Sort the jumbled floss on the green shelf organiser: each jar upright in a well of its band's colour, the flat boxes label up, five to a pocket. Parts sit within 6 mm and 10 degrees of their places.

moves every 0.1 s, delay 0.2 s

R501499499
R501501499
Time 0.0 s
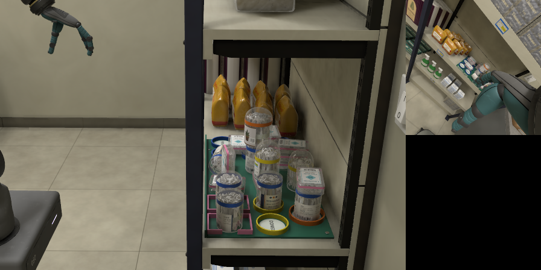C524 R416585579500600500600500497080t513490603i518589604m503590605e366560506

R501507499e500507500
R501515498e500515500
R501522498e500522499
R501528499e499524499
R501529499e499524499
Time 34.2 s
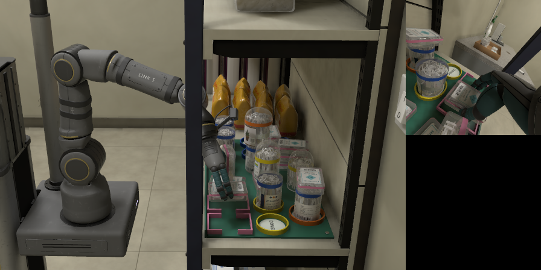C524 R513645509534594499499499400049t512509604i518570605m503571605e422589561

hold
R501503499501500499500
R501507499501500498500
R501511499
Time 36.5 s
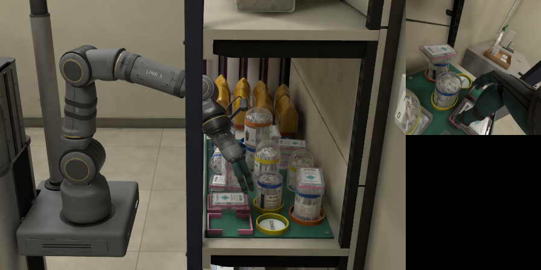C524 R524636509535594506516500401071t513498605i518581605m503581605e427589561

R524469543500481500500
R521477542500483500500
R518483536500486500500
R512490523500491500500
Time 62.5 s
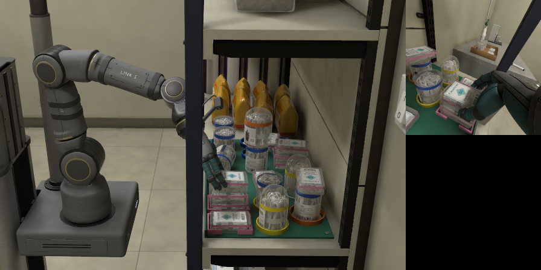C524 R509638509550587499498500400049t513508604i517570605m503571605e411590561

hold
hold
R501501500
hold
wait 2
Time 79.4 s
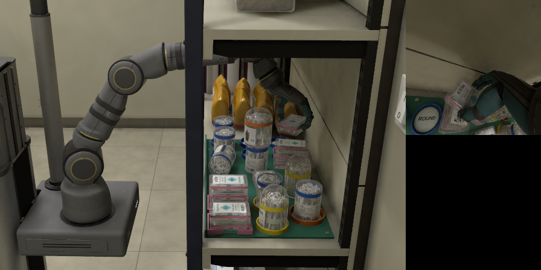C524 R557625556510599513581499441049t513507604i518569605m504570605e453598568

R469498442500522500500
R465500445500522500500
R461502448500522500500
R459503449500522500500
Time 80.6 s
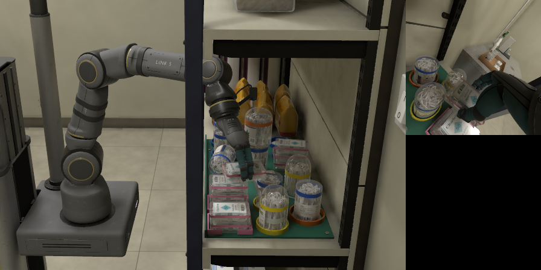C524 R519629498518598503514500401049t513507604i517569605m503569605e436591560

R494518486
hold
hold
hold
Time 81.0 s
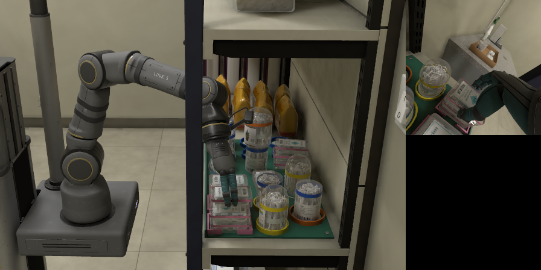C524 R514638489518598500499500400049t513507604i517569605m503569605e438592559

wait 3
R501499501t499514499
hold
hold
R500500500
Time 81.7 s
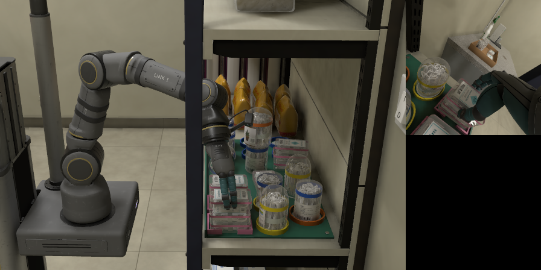C524 R514638489518598500499500400049t513507604i517569605m503569605e438592559

hold
hold
R500502499499501500500
R499505499499501499500
R499506499
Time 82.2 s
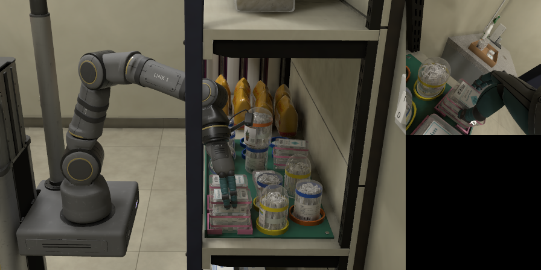C524 R514638489518598500499500400049t512507604i517569605m503569605e438592559

R499506499t501511500i500493500m500496500
Rt500504500i500498500m500499500
R500503499t500499500i500501500m500501500
Rt500499500i500501500m500501500
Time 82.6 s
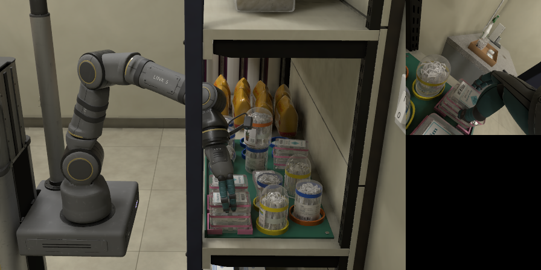C524 R513640489519598499498499400050t512507604i517569605m503570605e437591559

Rt500498500i500502500m500502500
R501497500t500498500i500503500m500503500
R503493500t500495500i500506500m500506500
R513486500499498498500t500493500i500509500m500509500
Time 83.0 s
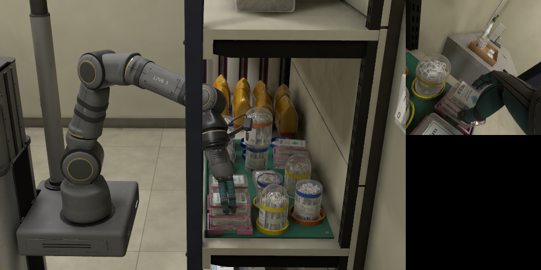C524 R513641488518598499498499400054t512504604i517571605m503572605e438591559

R525481501497496497500m500507500
R538478503495493495500t500497500
R546479506494491494500
R552483510493490493500e528511504
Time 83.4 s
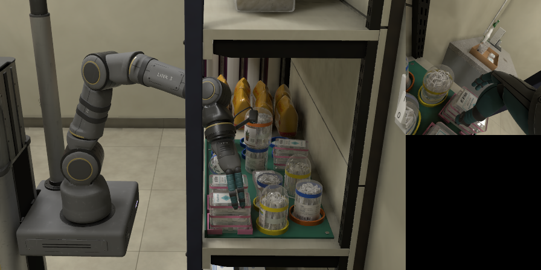C524 R521635489522598497503496400069t512498604i518580605m503580606e442593559

R555488513493489493500
R556494517493489493500
R553500518493490493500
R546504518494491494500
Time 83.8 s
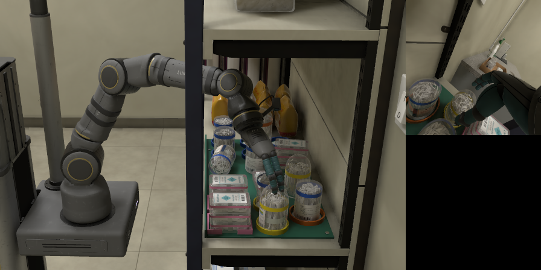C524 R541630493530595492515487402069t512498604i518580605m503580605e452597560

R537506516495492495500
R522505510497495496500
R510503505
hold
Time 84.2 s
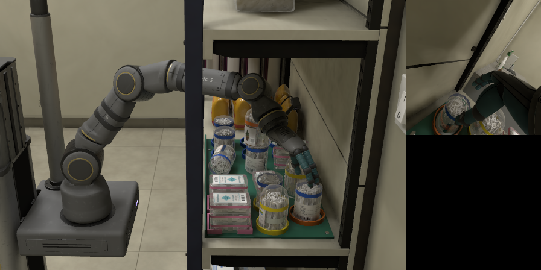C524 R555631498537592489524480405069t512498604i518580605m503580605e459601561

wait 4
R499500499
hold
hold
R500499499
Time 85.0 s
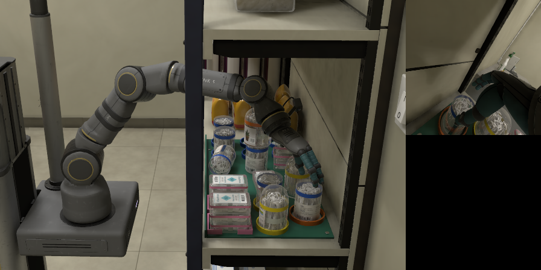C524 R556631499538592489524479405069t512498604i518580605m503580605e459601562

hold
hold
R500508500
R501516500t501503500i500497500m500498500
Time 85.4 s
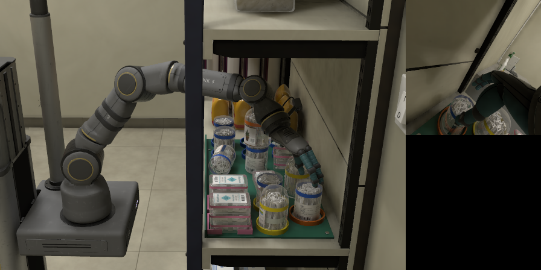C524 R556631498538592489524479405069t512498604i518580605m503580605e459601562

R501522500t501509500i500491500m500492500
R501522500t500504500i500499500m500499500
R500517500t500506501i500497501m500498500
R500511500t500502500i500498500m500498500
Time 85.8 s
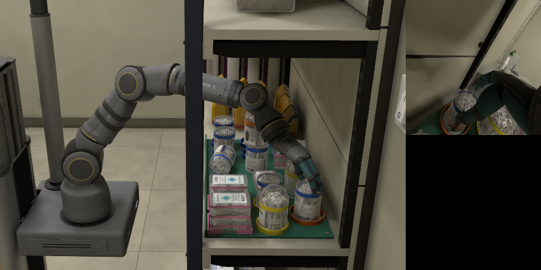C524 R556637498538592489524479405060t513503604i517575605m503576606e459601562

R500506500t500505500m500495500
Rt500503500
R500501500t500498500i500502500m500495500
R500499500t500502500i500498500m500499500
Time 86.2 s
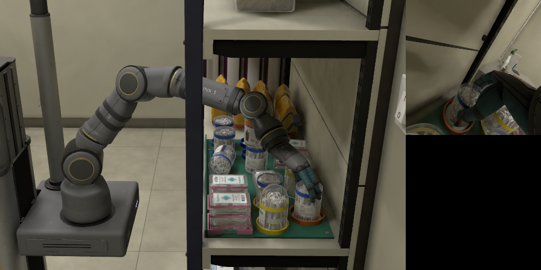C524 R556641498538592489524479405055t513506605i517574605m503573606e459602563

R500493500t500508499i500494500m500498499
R500484500t500514499i500491500m500497499
R501473504500498500500t501514499i500492500m500496499
R502463510500497499500t501514499i500490499m500494499
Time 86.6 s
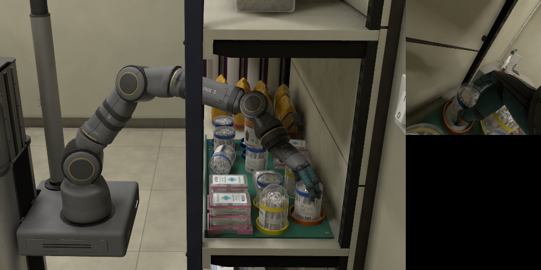C524 R556640499538592489524479405052t513507604i518573605m503572605e459602563

R503457517499495499500
R504454523499494499500
R504457530499493499500
R503461537499493498500
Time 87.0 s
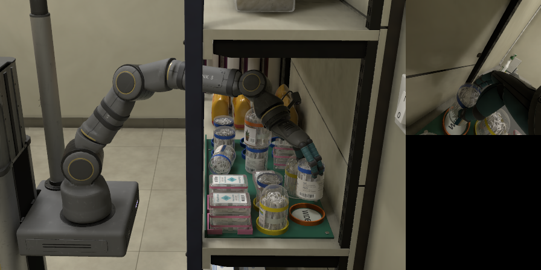C524 R557627503539592490528478406050t513508605i518571605m503571605e458601562

R502470545499492498500
R501479552499491499500
R500489557499491500500
R499496561499491500500
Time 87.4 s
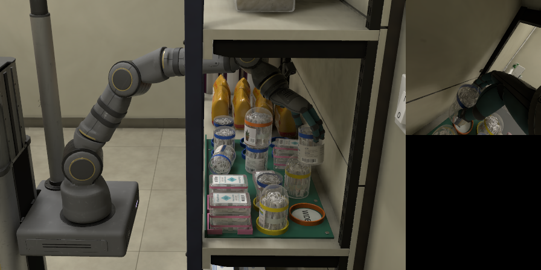C524 R558613517542591493536476410050t513508605i518571605m503571605e455599564

R498503563500491500500
R498506564501490500500
R497510563501490501500
R497513563501491501500
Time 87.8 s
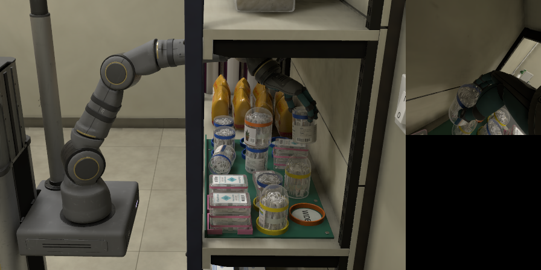C524 R558613543542591497547475415050t513508605i518571605m503571605e447595570

R497517562501491501500
R497520561501491501500
R496524558501492502500
R496528554501492502500
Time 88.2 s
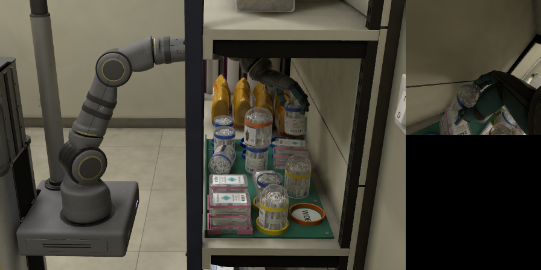C524 R557618563542591502556476421050t513508605i518571605m503571605e444594573

R496531548501493502500
R496531543501493501500
R496529535501494501500
R497524527501495501500
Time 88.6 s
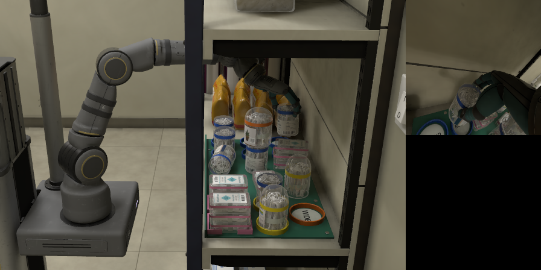C524 R556628583539592507564478426050t513508605i518571605m503571605e443594577

R498515515
R499506507
hold
R500500499
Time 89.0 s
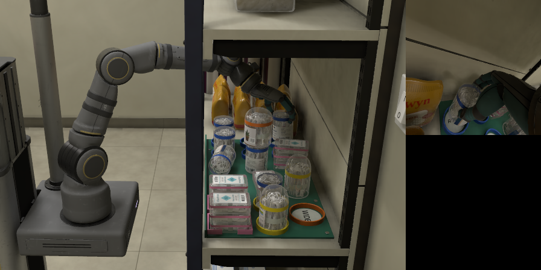C524 R555636593538592510568479429050t513508605i518571605m503571605e443595580

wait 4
R501499498
hold
hold
Rt502515499i499491500
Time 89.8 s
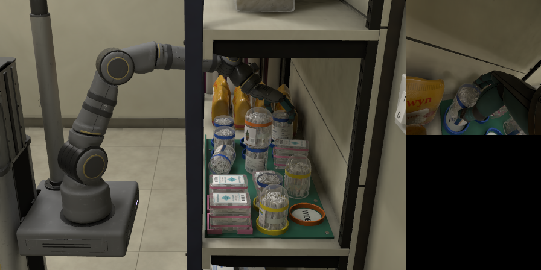C524 R555636593538592510568480430050t513508605i518571605m503571605e443595580

hold
hold
R499500499503500503500
R499501498506499505500
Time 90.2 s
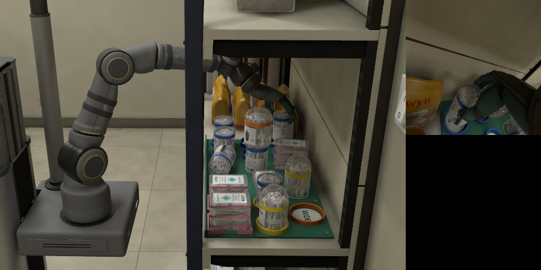C524 R555636592538592510568480430050t513508605i517572605m503571605e443595580

R499503498
R500504498503500502500
R500507499
R500508499
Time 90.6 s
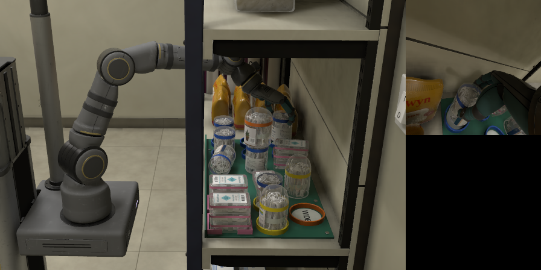C524 R555637592534593515569486429050t514508605i517572605m503571605e444595579

R500508499
R500507499
Rt500514498m501495500
hold
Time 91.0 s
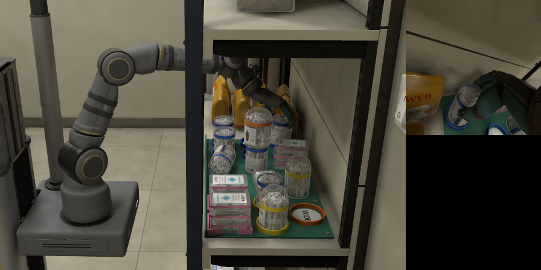C524 R555640592534593515569487429050t514508605i517572605m503571605e444595579

hold
hold
R501500499t500511500i500493500m500496500
R501501499t500504500i500498500m500499500
